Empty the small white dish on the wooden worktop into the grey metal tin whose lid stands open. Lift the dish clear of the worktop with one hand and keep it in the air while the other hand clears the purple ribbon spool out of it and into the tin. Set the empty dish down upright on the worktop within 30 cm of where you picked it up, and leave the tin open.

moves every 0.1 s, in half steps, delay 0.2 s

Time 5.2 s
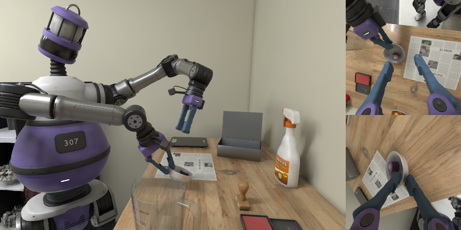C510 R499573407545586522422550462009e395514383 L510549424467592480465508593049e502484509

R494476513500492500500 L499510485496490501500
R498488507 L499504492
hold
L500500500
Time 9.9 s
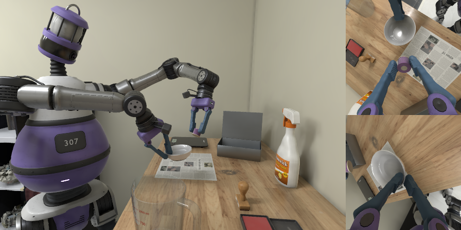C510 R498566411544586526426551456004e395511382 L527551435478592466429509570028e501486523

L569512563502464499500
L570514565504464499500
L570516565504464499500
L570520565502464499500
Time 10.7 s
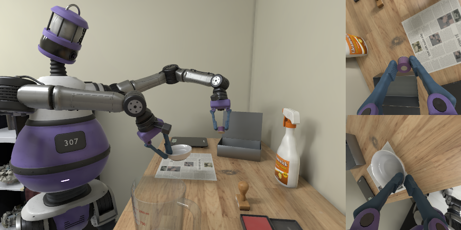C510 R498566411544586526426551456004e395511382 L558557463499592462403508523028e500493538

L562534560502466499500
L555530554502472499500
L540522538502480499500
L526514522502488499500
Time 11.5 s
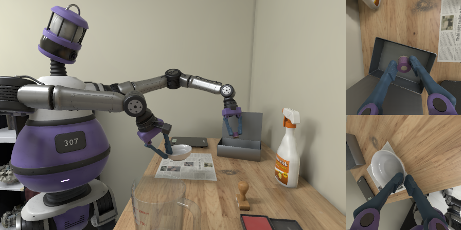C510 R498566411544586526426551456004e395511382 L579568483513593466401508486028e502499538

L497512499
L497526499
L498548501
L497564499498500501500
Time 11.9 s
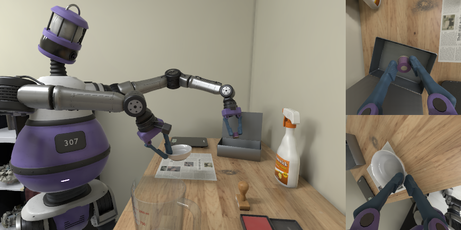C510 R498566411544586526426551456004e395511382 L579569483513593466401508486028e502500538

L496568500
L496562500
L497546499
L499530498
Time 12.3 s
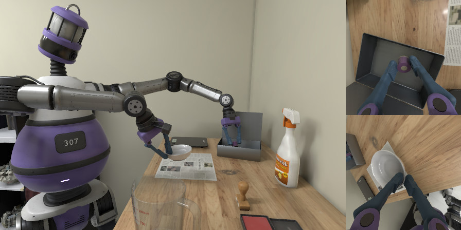C510 R498566411544586526426551456004e395511382 L578584483512593465401508486028e504505536

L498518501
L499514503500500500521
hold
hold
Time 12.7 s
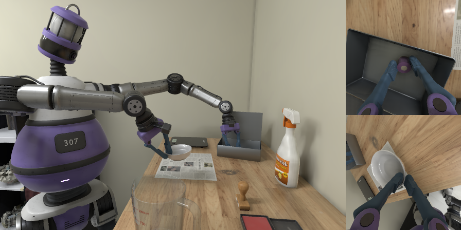C510 R497566411544586526426551456004e395511382 L578588483513593465401508486028e505506535

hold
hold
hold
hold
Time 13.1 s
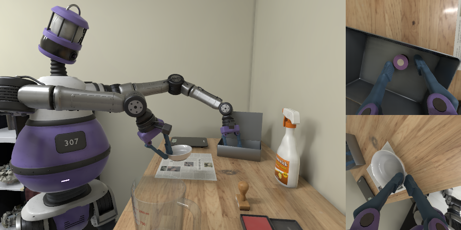C510 R498566411543586526426551456004e395511382 L578591483512593465401508486049e505507535

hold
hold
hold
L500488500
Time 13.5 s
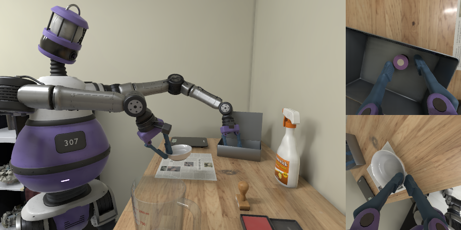C510 R498566411544586526426551456004e395511382 L578590483512593465401508486049e505507535

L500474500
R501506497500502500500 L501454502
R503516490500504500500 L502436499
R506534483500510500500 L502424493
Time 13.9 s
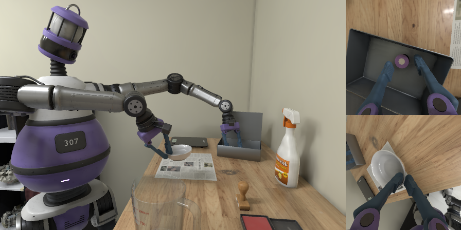C510 R498566411544586526426551456004e395511382 L578586483513593465401508486049e505506536

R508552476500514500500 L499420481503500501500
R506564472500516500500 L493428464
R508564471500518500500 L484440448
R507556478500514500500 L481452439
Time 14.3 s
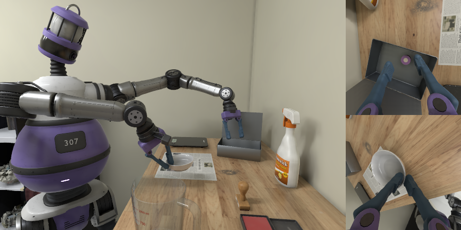C510 R499577406545586522422550463004e396517383 L577568479512593466401508486049e503498536

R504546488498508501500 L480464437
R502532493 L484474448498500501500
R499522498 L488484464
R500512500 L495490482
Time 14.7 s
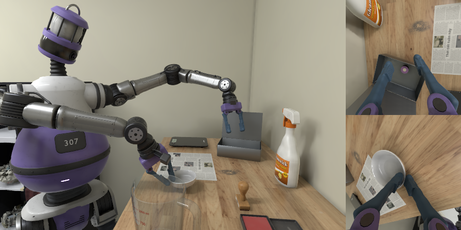C510 R500588403546587518419550469004e397523385 L573559466512593466401508486049e502492531

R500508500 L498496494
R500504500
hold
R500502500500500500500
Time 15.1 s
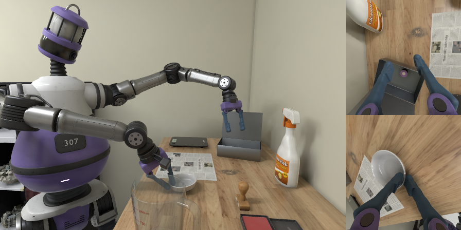C510 R500590403547587518419550469004e397524385 L572558464512593465401507486049e502492530

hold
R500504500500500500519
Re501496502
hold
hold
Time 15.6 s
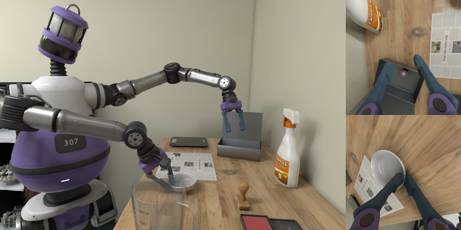C510 R500590402547586518419550469008e397524385 L572558464512593465401507486049e502491530

R498498501
R496492500
R492484497500500500540 L500500500500500500531
R487468494500500500540
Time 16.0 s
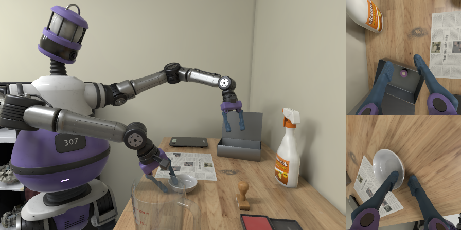C510 R500590403547587518419550469025e397524385 L572558464512593465401507486049e502491530

R482450492500500500540
R477434492500500500516
R477422490
R479422491
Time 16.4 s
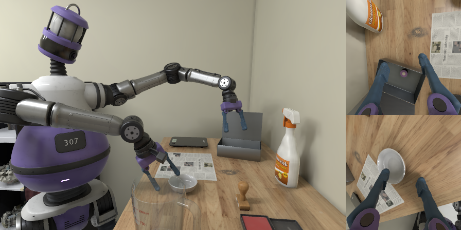C510 R496581401547586518419550469065e392515378 L572558464512593465401507486080e502491530

R485432495
R490452497
R495470498
R497484499
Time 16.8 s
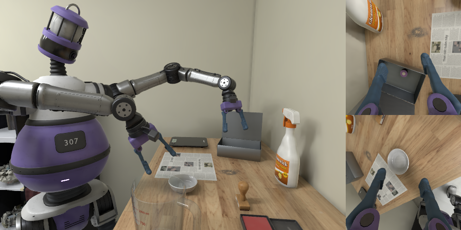C510 R492565400547586518419550469080e388506375 L572558464512593465401507486080e502491530

hold
hold
hold
hold
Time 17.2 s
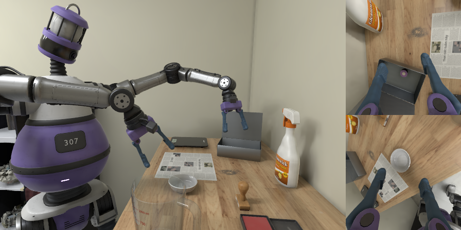C510 R492562399547586518419550469080e388505375 L572558464512593465401507486080e502491530

hold
hold
hold
hold
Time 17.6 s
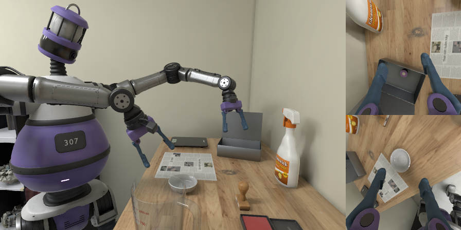C510 R492563399547587518419550469080e388505375 L572558464512593465401507486080e502491530

hold
hold
hold
hold
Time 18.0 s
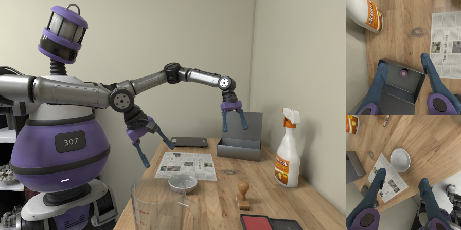C510 R492563399547587518419550469080e388505375 L572558464512593465401507486080e502491530

done
